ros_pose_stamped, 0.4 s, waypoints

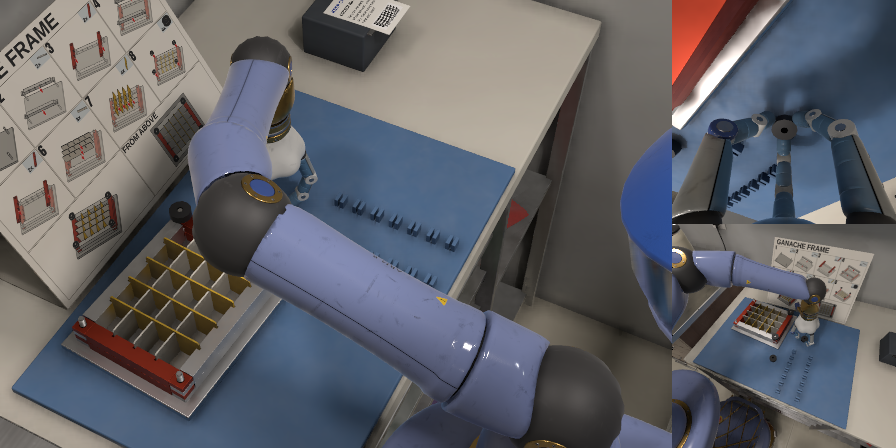R 535 -253 828, 0 -1 -100, 26 -97 0, 25, tips 0 -20 147, 17 10 147, -19 11 147. Base. Camera 6 505 1912, 31 -55 -78, -88 -48 -2
pose: {position: {x: 0.5351, y: -0.2534, z: 0.8277}, orientation: {x: 0.991, y: 0.130, z: -0.003, w: 0.002}}
gripper: {position: 0.0249}
thumb: {thumb_x: 0.0000, thumb_y: -0.0201, thumb_z: 0.1467}
index: {index_x: 0.0173, index_y: 0.0098, index_z: 0.1466}
middle: {middle_x: -0.0186, middle_y: 0.0105, middle_z: 0.1466}
base: {forward: 0.0000, left: 0.0000, turn_left: 0.000}

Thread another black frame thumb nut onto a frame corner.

pose: {position: {x: 0.5375, y: -0.2444, z: 0.8681}, orientation: {x: 0.986, y: 0.169, z: -0.002, w: 0.003}}
gripper: {position: 0.0083}
thumb: {thumb_x: 0.0000, thumb_y: -0.0091, thumb_z: 0.1421}
index: {index_x: 0.0037, index_y: 0.0026, index_z: 0.1401}
middle: {middle_x: -0.0053, middle_y: 0.0032, middle_z: 0.1402}
base: {forward: 0.0000, left: 0.0001, turn_left: 0.000}
